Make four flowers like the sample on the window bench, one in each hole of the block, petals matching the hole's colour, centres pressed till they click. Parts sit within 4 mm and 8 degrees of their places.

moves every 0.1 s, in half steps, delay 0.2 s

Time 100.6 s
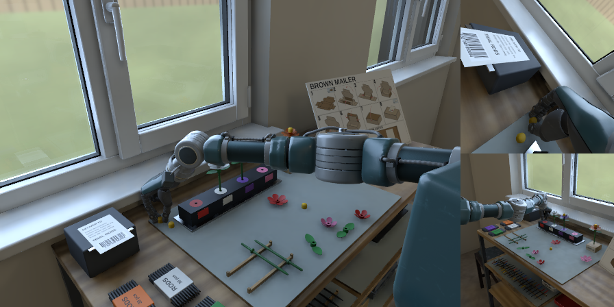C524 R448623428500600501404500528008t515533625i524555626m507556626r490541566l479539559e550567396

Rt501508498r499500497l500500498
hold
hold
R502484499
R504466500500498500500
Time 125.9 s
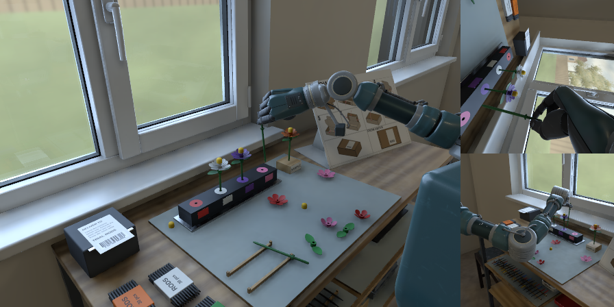C524 R518576470448549570416487447000t515541624i516557625m507544565r490542557l478541552e632575412

R501530509507502507500
R498518501503502505500
hold
hold
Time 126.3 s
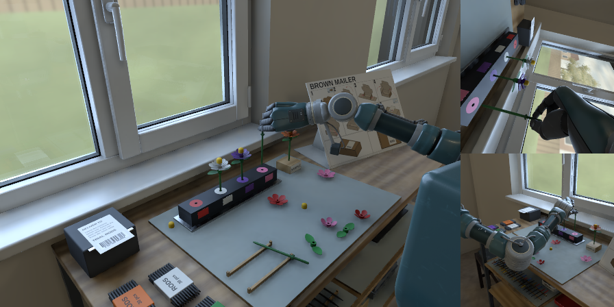C524 R519583474447540574416485448000t515541624i516557625m507544565r490542557l478541552e633580410

R500498496
hold
R501500497502500499500e501496502
R501506497502500496500e502492503
R500510496503500493500
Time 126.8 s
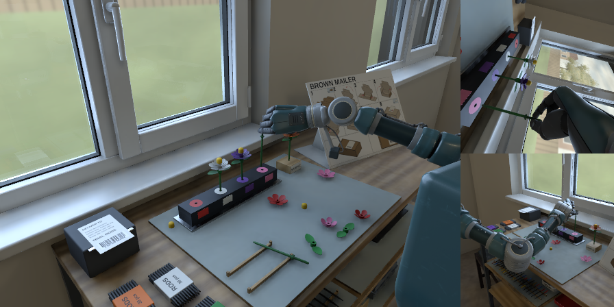C524 R519583474447540575416485448000t515541624i516557625m507544565r490542557l478541552e633580410

R498514497
R498514497
R498514497
R500512496
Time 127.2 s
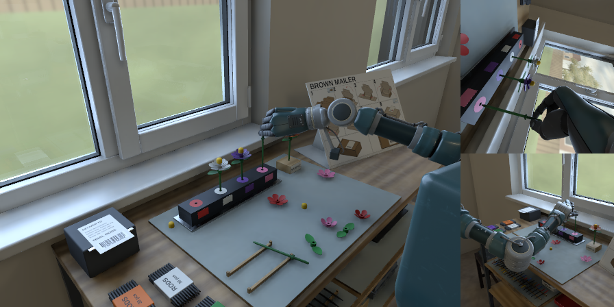C524 R519586474448541575415488448000t515541624i516557625m507544565r490542557l478541552e633580410

hold
hold
hold
hold
